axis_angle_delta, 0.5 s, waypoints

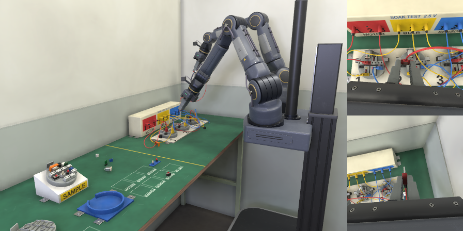R 603 -270 336, 45 -6 -89, -12 -99 0, 9. L 551 31 142, 56 1 -83, -9 -99 -8, 18. Base. Camera -167 1399 483, 48 -84 -24, -87 -49 -1

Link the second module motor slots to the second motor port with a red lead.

right position: 1.6 -0.2 1.3; rotation: 0.01 0.01 1.00 6.5; gripper: 0.0
left position: 1.4 -1.7 -6.4; rotation: -0.56 -0.60 0.57 9.0; gripper: 0.0
